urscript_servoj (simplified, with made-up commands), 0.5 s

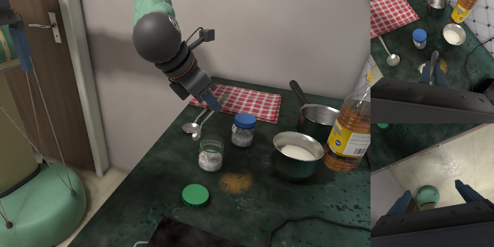R joints 100 52 -88 104 -82 98 -127, 769 -278 314, 0 0 -100, 0 -100 0, 110. L joints 96 10 -104 64 -117 92 -73, 1032 29 195, 39 50 -77, 79 -62 0, 10. Torso joints 692. Camera 1224 -464 480, -40 74 -54, 87 49 3
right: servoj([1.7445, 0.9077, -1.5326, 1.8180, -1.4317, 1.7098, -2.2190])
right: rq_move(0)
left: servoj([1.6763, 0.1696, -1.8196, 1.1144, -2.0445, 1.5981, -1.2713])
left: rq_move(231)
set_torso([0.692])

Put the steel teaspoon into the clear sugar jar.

left: servoj([1.6998, 0.1648, -1.9418, 1.1463, -2.2055, 1.6114, -1.2030])
left: rq_move(254)
